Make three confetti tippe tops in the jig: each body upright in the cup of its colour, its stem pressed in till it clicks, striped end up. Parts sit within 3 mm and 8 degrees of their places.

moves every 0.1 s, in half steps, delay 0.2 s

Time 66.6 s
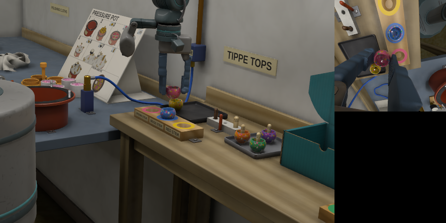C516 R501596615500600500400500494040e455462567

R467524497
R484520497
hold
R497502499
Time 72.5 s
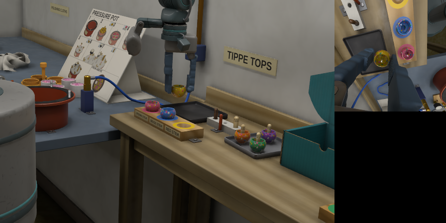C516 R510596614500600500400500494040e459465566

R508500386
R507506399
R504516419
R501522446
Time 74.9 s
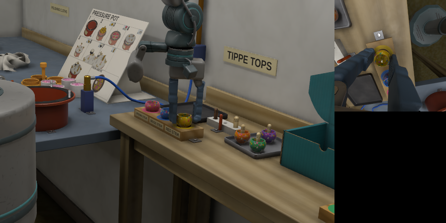C516 R513606584500600500400500494040e467464554

R496494500
R493486498
R493474498
R496466501
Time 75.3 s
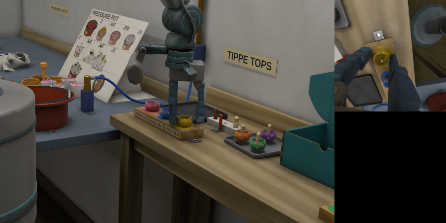C516 R513606584500600500400500494049e466463554

R505462507500500500473
R518466519
R534474532
R551484549
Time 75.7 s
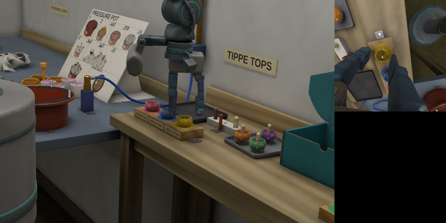C516 R513600584500600500400500494047e464460552

R564492561
R568498566
R567500564
R557502555
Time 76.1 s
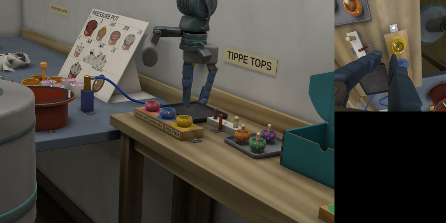C516 R523597594500600500400500494022e467465556

R545506545
R528510528
R513510512
R503506503
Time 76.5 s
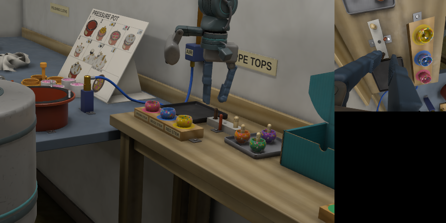C516 R535598605499600500400499494022e473476562

hold
hold
hold
hold
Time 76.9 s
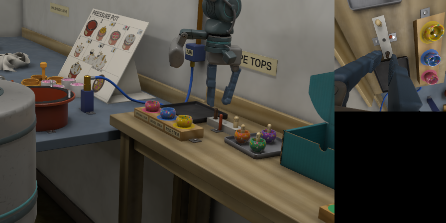C516 R537600607500600500400500494022e474479563

R497506499
R499516498
R499526498
R499526498
R499522498
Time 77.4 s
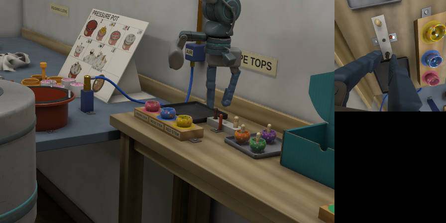C516 R537602607500600500400500494022e475480563

R502514499
hold
R498500501
hold
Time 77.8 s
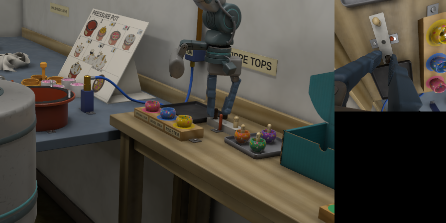C516 R538607607500600500400500494022e477483564

R497498499500500500484
hold
hold
hold
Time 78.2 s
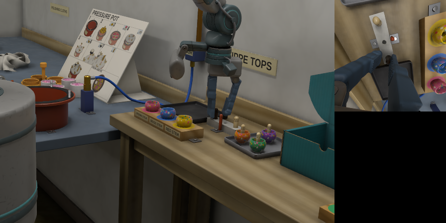C516 R538608607500600500400500494022e477483564

hold
hold
R496492501
R496482501
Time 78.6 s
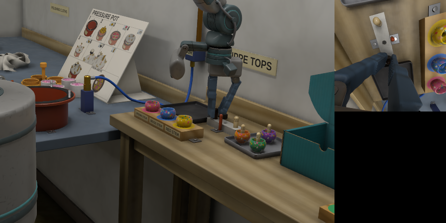C516 R538608607500600500400500494009e477483564

R497470499
R497458499
R494452500
R482452503
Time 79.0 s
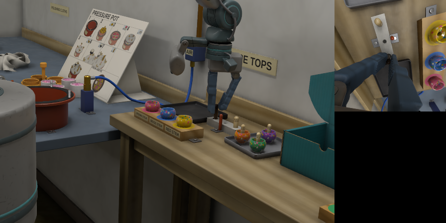C516 R538602607500600501400500494009e475480563

R463456505
R441466509
R421478513
R404490517
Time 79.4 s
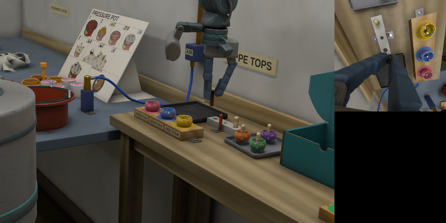C516 R532594608500600501400500494009e470472562

R394496519
R389498518
R398498517
R411502514
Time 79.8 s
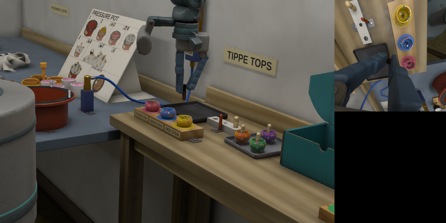C516 R511593612501600500400501494009e459464564

R435506509
R459508505
R479508501
R492504501500500500500
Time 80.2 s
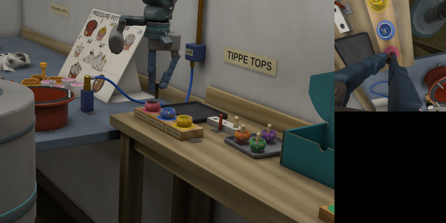C516 R497595614500600500400500494009e452460566

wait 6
R499498498
hold
hold
hold
